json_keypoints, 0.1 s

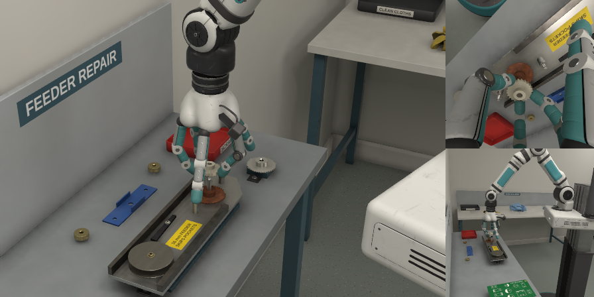R 550 88 100, 0 0 -100, 96 28 0, 32, tips 0 -24 146, 100 -33 140, 15 19 146, -14 19 147, -96 -31 142. Base. Camera -178 808 725, 60 -62 -50, -71 -70 2
{"arm": {"points": [549.0, 88.0, 220.4, 524.6, 80.8, 100.2, 574.5, 95.4, 100.5], "thumb": [0.0, -24.5, 146.2], "index": [100.4, -32.6, 139.7], "middle": [14.6, 19.2, 146.3], "ring": [-13.6, 19.0, 146.6], "little": [-95.7, -30.9, 142.4]}, "base": [0.0, 0.0, 0.000]}

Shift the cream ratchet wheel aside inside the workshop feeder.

{"arm": {"points": [543.1, 107.0, 234.0, 525.7, 101.9, 113.9, 561.2, 112.3, 114.0], "thumb": [0.0, -17.0, 142.6], "index": [101.1, -33.0, 139.1], "middle": [10.5, 14.1, 143.5], "ring": [-9.2, 13.5, 143.4], "little": [-94.5, -30.5, 143.1]}}
